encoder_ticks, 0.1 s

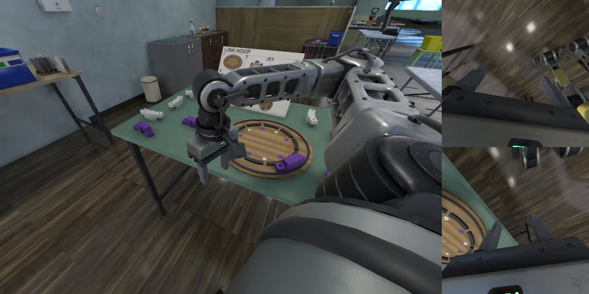R joints 101 72 -98 135 -86 89 -116, 309 -253 107, 0 0 -100, 2 100 0, 60. L joints 122 75 -115 119 -80 92 5, 361 329 143, 0 0 -100, -60 -80 0, 110. Torso joints 345. Base. Head -46 40. Camera 99 -60 428, 53 -55 -64, -72 -70 0
3201,2870,930,3583,1073,3064,723,60,3432,2906,741,3397,1135,3091,2100,110,345,0,0,2048,1528,2503

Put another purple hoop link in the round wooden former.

3200,2870,930,3583,1073,3064,721,60,3431,2904,741,3395,1135,3090,2100,110,345,27,-2,1981,1528,2504
